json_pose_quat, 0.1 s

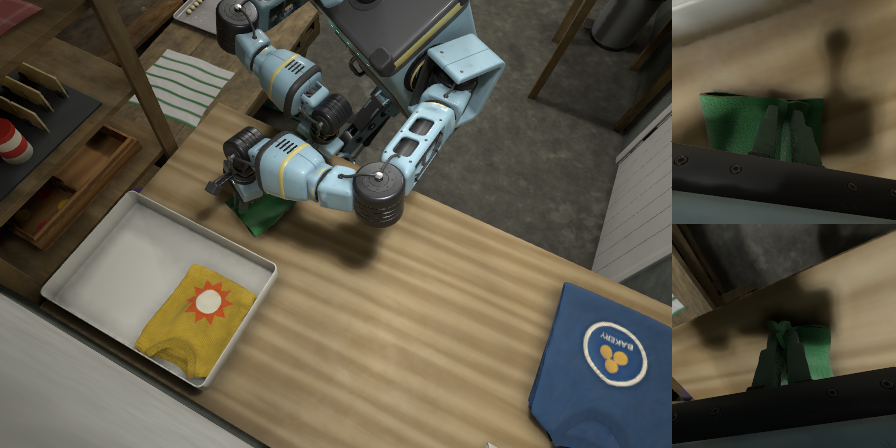R 341 92 35, 11 -27 -96, -31 90 -30, 8. L 568 132 31, 21 -1 -98, -1 -100 0, 15. Base. Camera 701 698 991, -28 -37 -89, -84 54 4
{"right": {"position": [0.341, 0.092, 0.035], "rotation": [0.031, -0.165, 0.975, -0.146], "gripper": 0.008}, "left": {"position": [0.568, 0.132, 0.031], "rotation": [0.002, 0.994, -0.005, 0.106], "gripper": 0.015}, "base": [0.000, 0.000, 0.000]}

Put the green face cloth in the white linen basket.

{"right": {"position": [0.341, 0.093, 0.035], "rotation": [0.031, -0.164, 0.975, -0.147], "gripper": 0.005}, "left": {"position": [0.568, 0.133, 0.024], "rotation": [0.001, 0.994, -0.005, 0.107]}}
